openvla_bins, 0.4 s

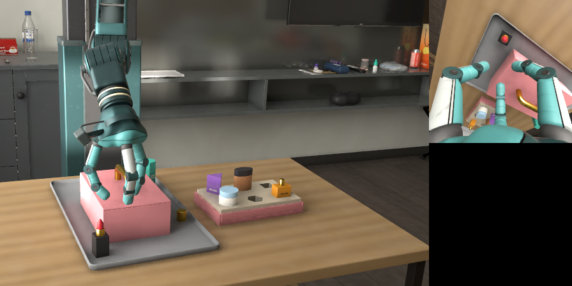R -170 90 1064, 1 98 21, -45 -18 87, 47, tips 0 -32 152, 28 16 152, -27 16 152. Base. Camera 514, 5 -96 -29

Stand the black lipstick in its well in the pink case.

104 149 105 128 166 138 81 128 128 128 128 128 128 128 128 128 128 128 128
